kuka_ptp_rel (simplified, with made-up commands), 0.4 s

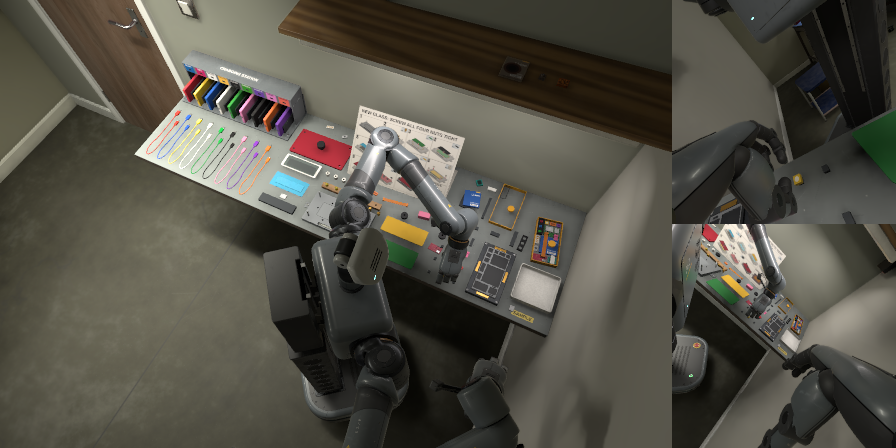R joints 96 141 -62 125 -44 91 144, 276 -317 1179, -4 -24 -97, 65 73 -21, 96, tips 17 -13 122, 29 106 123, 6 107 125, -18 107 121. L joints 60 75 -68 132 113 -58 -59, 371 93 841, 0 0 -100, 48 88 0, 8, tips 18 -29 107, 25 -64 109, 6 -44 75, -13 -40 67. Torso joints 579. Base. Camera 14 -427 2304, 2 48 -88, 98 -20 -8

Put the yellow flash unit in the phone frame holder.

L: PTP_REL {A1 -0.67, A2 -0.66, A3 -0.61, A4 -0.54, A5 -1.00, A6 0.33, A7 -0.50}
L: GRIP(8.2)
